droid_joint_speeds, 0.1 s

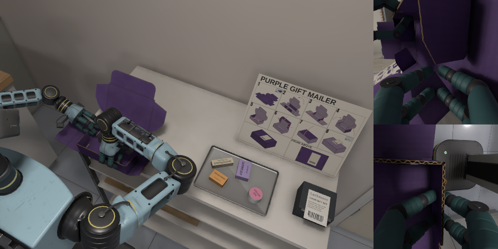R joints 71 23 -82 107 86 -97 -97, 345 -19 46, -21 0 -98, -98 -1 21, 0, tips 19 -5 130, 19 8 130, -19 8 130, -19 -5 129. L joints 55 65 -77 99 136 -51 -87, 447 137 45, 1 -87 -50, -1 50 -87, 5, tips 18 10 131, 19 -11 131, -19 -9 131, -19 10 131. Torso joints 635. Base. Camera -44 -490 1029, 56 24 -80, 44 -90 3

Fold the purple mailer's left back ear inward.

[0.00, -0.01, 0.00, 0.00, 0.00, 0.00, 0.02, 1.00, 0.000, 0.000, 0.000, 0.000, 0.000, 0.000, 0.000, 0.000, 0.000, 0.000, 0.000, 0.000, 0.06, -0.33, 0.01, -0.37, -0.13, -0.15, 0.08, 0.97, 0.000, 0.000, 0.000, 0.000, 0.005, -0.009, 0.000, 0.000, 0.000, 0.000, 0.000, 0.000, 0.000, 0.000, 0.000, 0.00]
